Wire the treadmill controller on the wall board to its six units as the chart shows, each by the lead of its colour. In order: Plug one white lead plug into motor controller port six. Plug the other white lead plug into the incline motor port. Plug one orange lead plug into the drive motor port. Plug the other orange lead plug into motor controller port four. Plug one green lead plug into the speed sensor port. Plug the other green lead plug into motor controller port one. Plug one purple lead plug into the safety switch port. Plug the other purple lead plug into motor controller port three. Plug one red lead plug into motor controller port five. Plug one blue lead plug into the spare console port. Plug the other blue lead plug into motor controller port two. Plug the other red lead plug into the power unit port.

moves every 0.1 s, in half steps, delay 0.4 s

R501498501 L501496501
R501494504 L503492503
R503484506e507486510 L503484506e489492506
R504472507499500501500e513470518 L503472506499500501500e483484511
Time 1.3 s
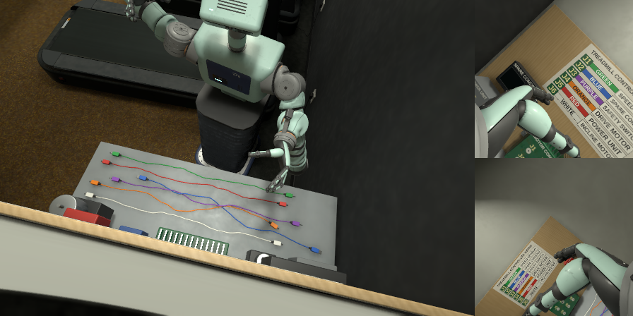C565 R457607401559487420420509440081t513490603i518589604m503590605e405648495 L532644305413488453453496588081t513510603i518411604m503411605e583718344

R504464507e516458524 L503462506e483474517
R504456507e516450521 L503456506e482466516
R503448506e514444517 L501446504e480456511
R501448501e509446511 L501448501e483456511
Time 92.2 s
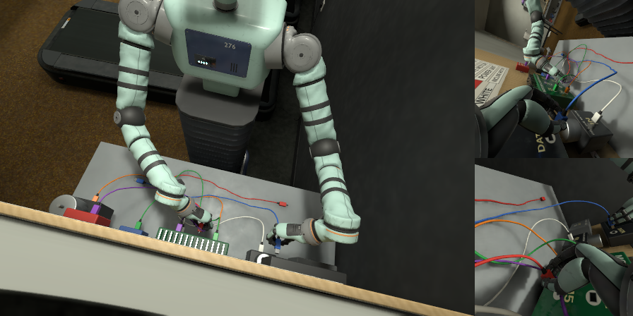C565 R492717281493594468598500479011t512527604i520550605m505551605e432672358 L550681265491594468597501476011t513474605i520450606m505451605e589668336

R496496490 L496494490
R497496494 L497496492
Rt501516495i499492497m499493497 Lt500484495m500508496
Rt501517494i499491497m499493497 Lt500482494i499508497m499510495
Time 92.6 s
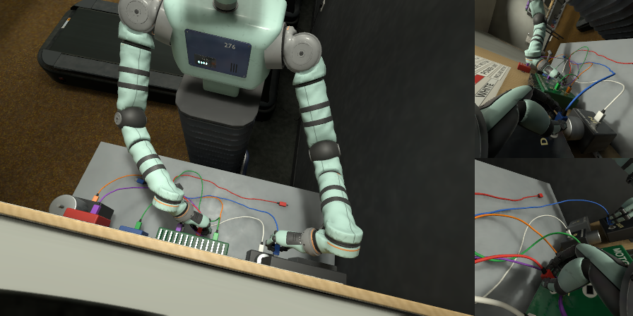C565 R491717277493595469597500478011t513527604i520550605m505551605e434670356 L549681261489596473597504474011t513474605i520450606m505451605e587664331

Rt502519494i499490497m499492497 Lt500481493i498509497m499511495
Rt502519493
hold
R496498499t502525490i497487495m500488495 Lt501476490i498512495m499513493
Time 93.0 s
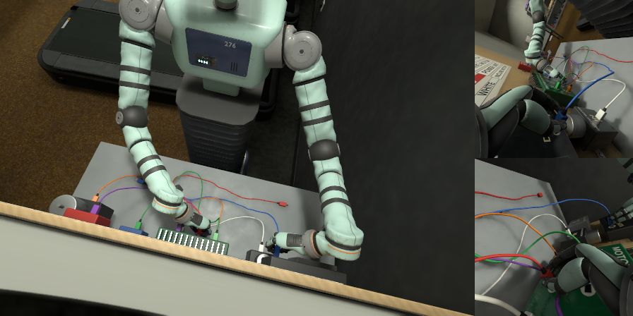C565 R491716276493595469598501478009t513528604i520549605m505550605e436669355 L549680260489596473597504474011t514474605i520450606m506451605e585662330

R493498496t503532484i496483493m500485492 L497498497t502469485i497516493m499517491
R493500490t503532483i496482492m499484492 L497500492
R487500482t503533483 L497500480t502469484i497517493m500517490
R484502476t503533483 L496502473t502469485
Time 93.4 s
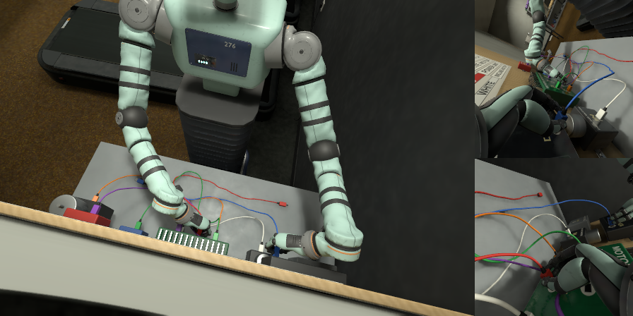C565 R491716276493595469598501478009t514528604i521550606m505550605e436669355 L549680260489596473597504474010t514473604i520450606m505451605e585662330

R486504477500500500500
L497504480t502470484i498518492m500517491
hold
hold
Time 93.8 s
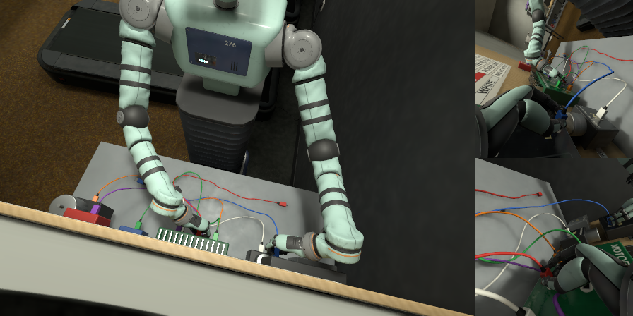C565 R491716275493595469598500478009t515528605i522550606m502551605e437667354 L549680259489596473596504474009t515472604i519449606m505450605e584661328

hold
R490502487497504500500
R494502492496506501500
R496500496
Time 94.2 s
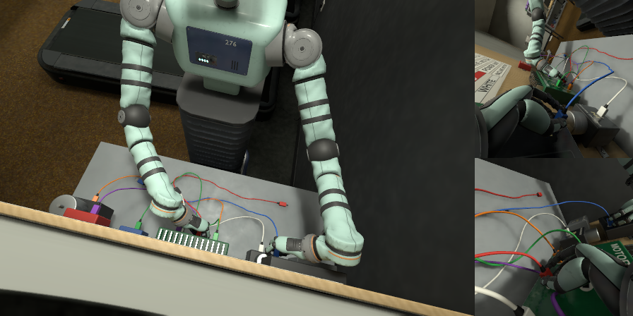C565 R491716274494595469598500479009t515528605i522550606m501550605e438667353 L548680258489596473596504474009t515472604i522450606m501450605e583660327

R497500497
hold
hold
R494500489
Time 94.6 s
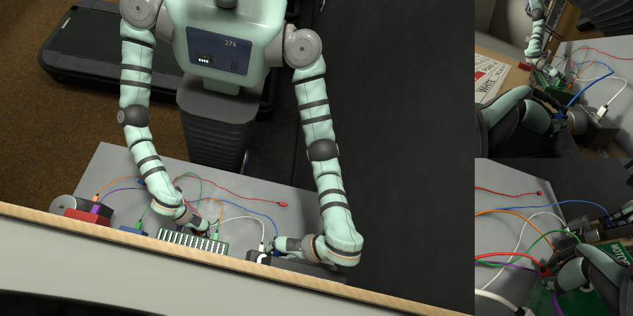C565 R491716275492594468597500478010t514528605i522550606m501550605e437668354 L548681258489596473596504473009t515472604i523450605m501451605e583660327

R491502483
R489502480
R487502479499502501500
R487502479
L497500486
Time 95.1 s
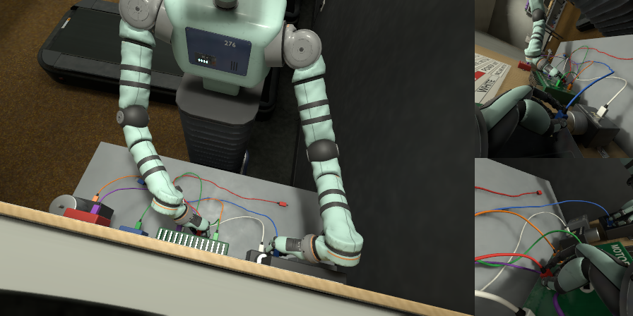C565 R491716275492594468597500477010t514528605i522550606m501550605e437668354 L548681258489596473596504473009t515472604i523450605m501451605e583660327

hold
hold
hold
R491502489501502499500 L499498493e499508504
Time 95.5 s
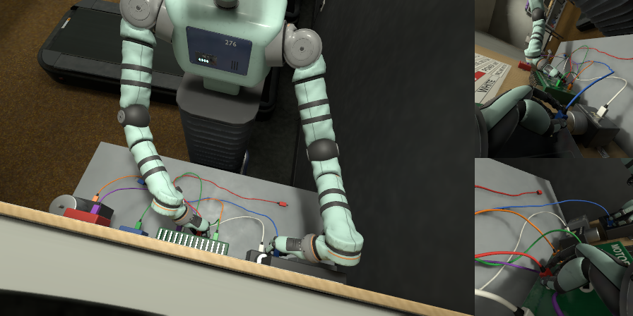C565 R491716274492594467597500478009t515528605i522550606m501550605e437667354 L548681258489596473596504474009t515472604i523450605m501451605e583660327

R496500499504500499500 L497496500t501476490i495513495m503513494
R499500504 L497498500t501491498i498504499m502504499
R499500510 Lt501500500i501499500m500499500
R500500520 L499496501t499501500i501499500m499498500
R504500527 Lt499501500i501498500m498498500
R504498533 Lt499502499m499497500
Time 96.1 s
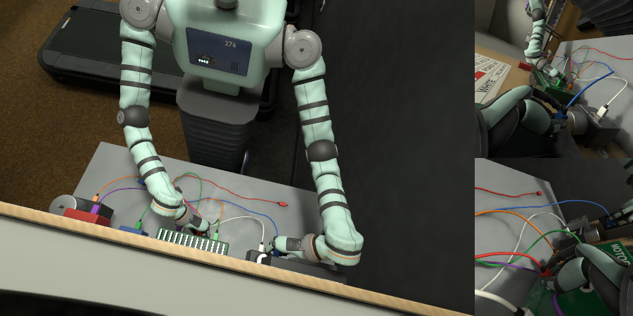C565 R491716274493595469598500478009t515527605i522550606m501549605e437668354 L548680258489596473596504474010t515473604i522450605m501451605e583661328

R503496528t503532485i495484494m504486493 L500492503t499505499i500493499m499493500
R502498521t502526489i496487495m504489495 L501472510t498506500i499493499m502491500
R501498516 L504454521497496500500t498504500i498495499m502491500
R502496518m501488494 L507450547494484500500i498499500m503497500
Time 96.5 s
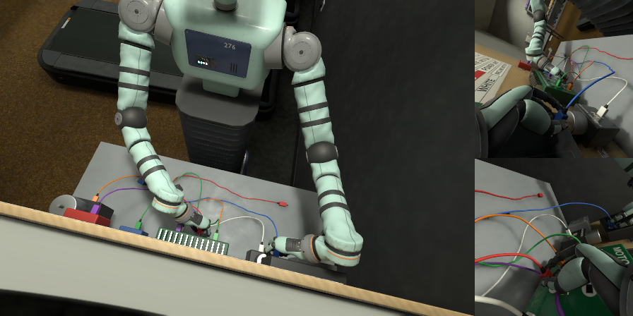C565 R492717277493595469598500478009t514527605i522550606m500550605e434670356 L548681257489596473596504474014t515475604i523448606m501449605e583662328

R503496523 L513454572492472500500t499500500m503501500
R504494524 L515468582490468501500e547544563
R503494523 L515484576492466500500i499500500e536544563
R502498521 L514500568494464500500e530540563
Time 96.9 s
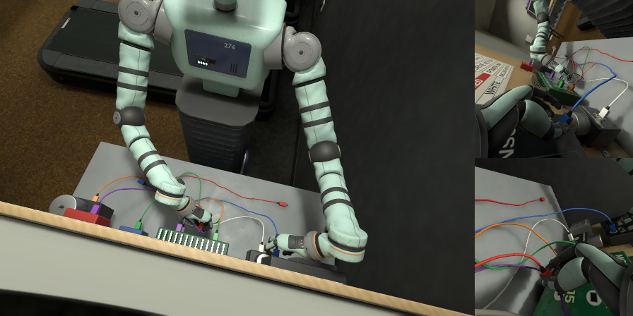C565 R493717282493595469597500478010t514528605i520550606m504550606e432673359 L549675259489595472597503475026t514480604i522441605m502441605e586661329

R502498518 L513516561497464500500e522540564
R502496518 L514524554497464500500e513540564
R502498521 L516530549499462499500e506540565
R503498523 L516534549500462497500e500538565
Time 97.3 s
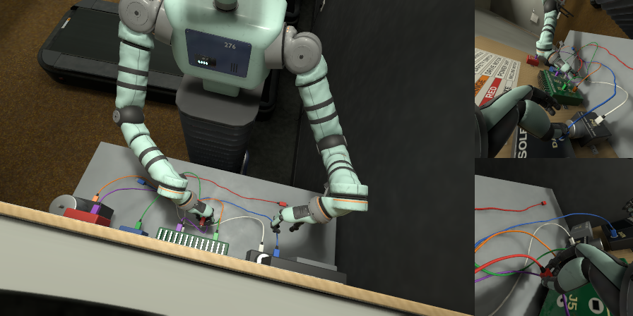C565 R494716286493595469598500478010t514528605i521550606m504550606e430674361 L553669275498593463600502499025t513480604i520442605m505442605e597670342

R503496523 L517536548500464497500e495538565
R502496521 L517538548499464499500
R503498520 L517538545499462499500
R503498520 L517540537500464497500
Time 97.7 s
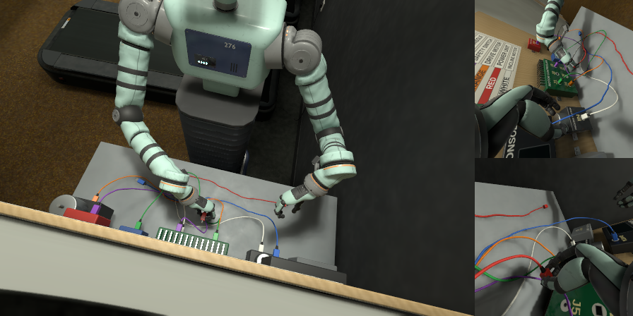C565 R494716290493595469597500478010t514528605i521550606m504550606e429676363 L557674287509592461596502528025t513480604i520442605m505442605e601679357

R503496520 L517542531499464496500
R503496520 L517546525500462497500e459532561
R502498521 L517552523500462500500e455528560
R502496521 L514556525500464500500e458522565
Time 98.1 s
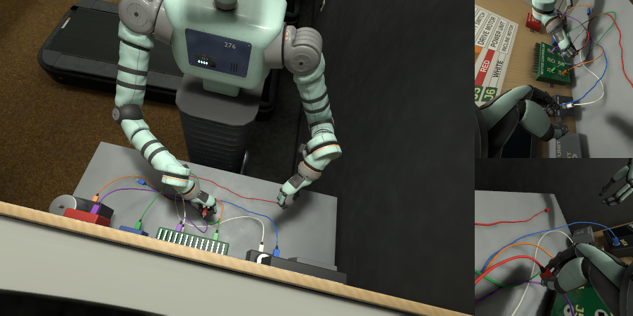C565 R496716295493595469598500478010t514528605i521550606m504550606e427678365 L562683297521591465584502554025t513480604i520442605m505442605e599688373

R503496523 L510560532501464501500
R504498521 L509566534501464504500
R503498520 L507572527503464506500
R503496520 L506578511504466507500e480504531
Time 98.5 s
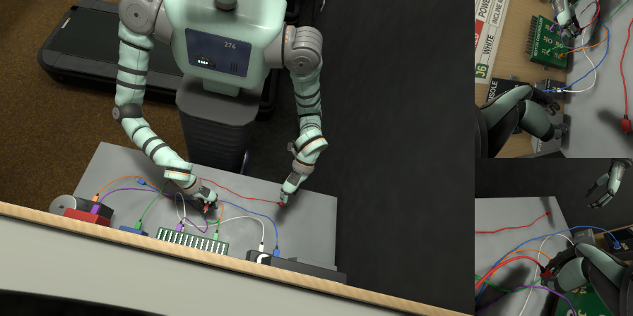C565 R496716298493595469597500478010t514528605i521550606m504550606e426680368 L566693302530591471568501574025t513480604i520442605m505442605e591694387

R503496517 L504580496504470510500e500500511
R501498513 L504570490503476508500e493502501
R501498510 L503554492503482506500e496500496
R500498508 L501528496501490504500e504498496
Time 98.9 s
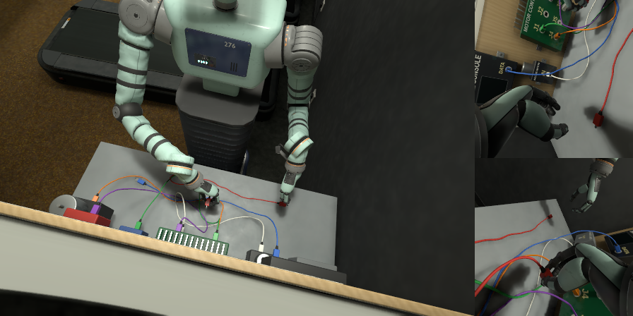C565 R497716303493595469598500478010t514528605i521550606m504550606e426681370 L569710309534593484541501591025t513480604i520442605m505442605e582697402

Le504498499
L499498504
L499496504500500500500
hold
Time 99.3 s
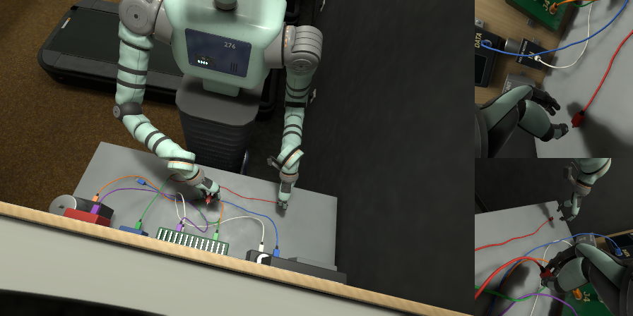C565 R498716306493595469598500478010t514528605i521550606m504550606e425682371 L570726308531595493522500597025t513480604i520442605m505442605e581697403

hold
Rt503526489
hold
R500496503
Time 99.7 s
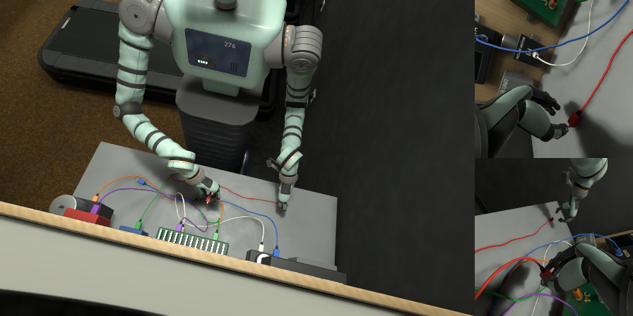C565 R498716306493595469598500478010t514528605i521550606m504550606e425682372 L570728308530595494521500598025t513480604i520442605m505442605e582697403

R500494503
hold
R500496503
hold
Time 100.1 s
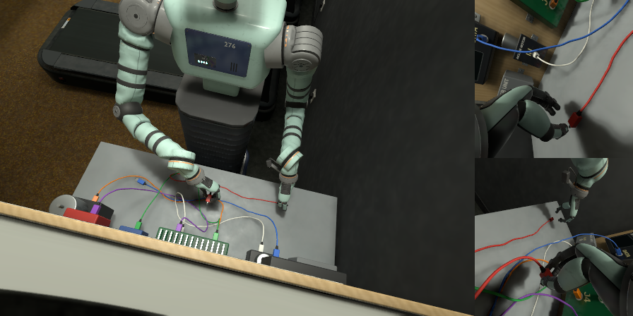C565 R498716306493595469598500478010t515528605i521550606m504550605e425682372 L570727308530595494521500598025t513480604i520442605m505442605e582697403

hold
R494482480t501523491i497487495m501489495
R493466456500498500500t501521492i497488496m501490495
R491460443497496500500t501520493m500490496
R488458438t501521492m499490495
R487466434t501523491m499489495
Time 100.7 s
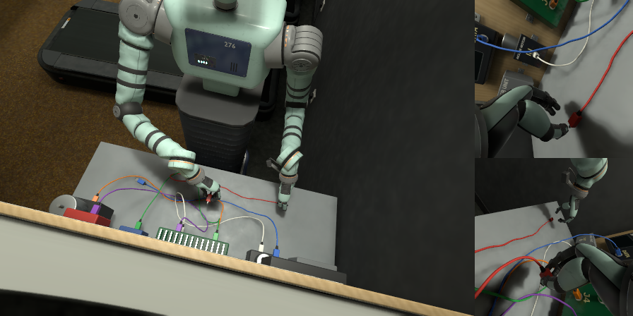C565 R498716306493595469598500478010t515528605i521550606m504550605e425682372 L570727308530595494521500598025t513480604i520442605m505442605e582697403

R487476436t502524490i498487495
R488488441t501523491
R487498448
R489512466i498488495m500490495
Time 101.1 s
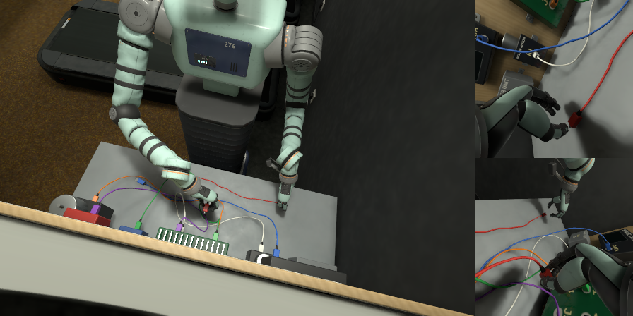C565 R496708294493595468598500480010t515527605i520550606m505550605e426675363 L570727308530595494521500598025t513480604i520442605m505442605e582697403

R493524484
R496526496
R496526501t501517494i498491497m499493496
R496526504t499516494m499493497
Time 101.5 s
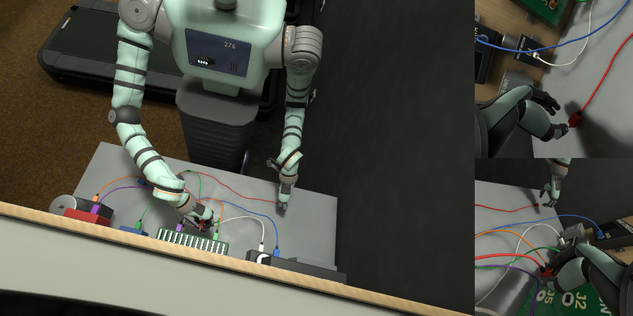C565 R493706280493595468598500480010t515527605i520550606m505550605e431668355 L570727308530595494521500598025t513480604i520442605m505442605e582697403

R497524503 L499498501
R497514503
hold
hold
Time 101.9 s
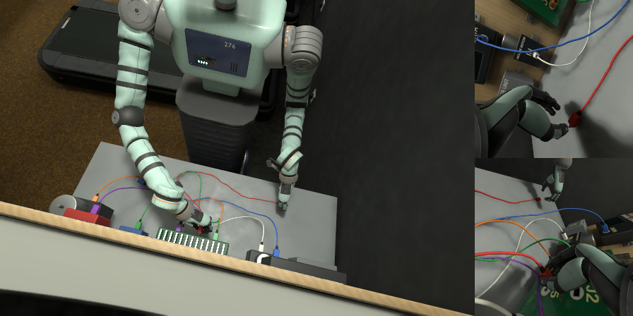C565 R492712278493595468598500480010t515527605i521550606m506550605e433669355 L570727308530595494521500598025t513480604i520442605m505442605e582697403

R499496501500498500500
hold
hold
hold
